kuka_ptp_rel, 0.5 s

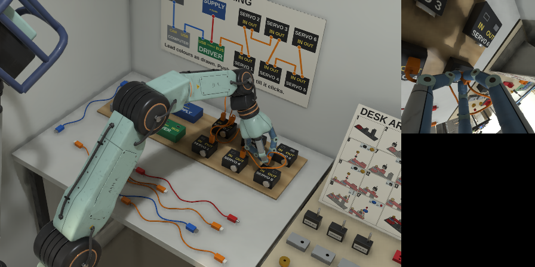R joints 10 22 75 -30 64 92, 568 -220 82, 5 -50 -86, -1 -86 50, 17, tips 0 -24 145, 10 -8 142, -11 -7 142. Torso joints 56. Base. Camera -564 -673 1152, 66 40 -64, 56 -83 5

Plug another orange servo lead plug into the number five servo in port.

PTP_REL {A1 -0.22, A2 1.06, A3 -0.22, A4 -0.28, A5 0.91, A6 3.26}
GRIP(33.8)
